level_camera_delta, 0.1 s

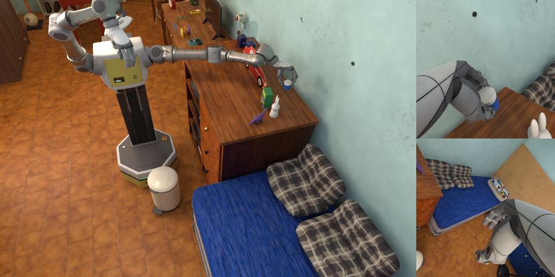R -373 736 1110, -11 99 -6, 70 4 -72, 59, tips 12 13 134, 25 88 136, 6 89 135, -11 89 131. L 470 1035 1323, 24 91 -32, -96 28 8, 38, tips 14 -21 134, 25 -76 135, 6 -76 135, -11 -70 131. Camera 2315, 0 76 65, 100 0 0

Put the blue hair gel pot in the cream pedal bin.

R499530490499482504501t500500500i500500500m500500500r500500500 L472461478499502494486t500485497i499509498m500504499r500499500
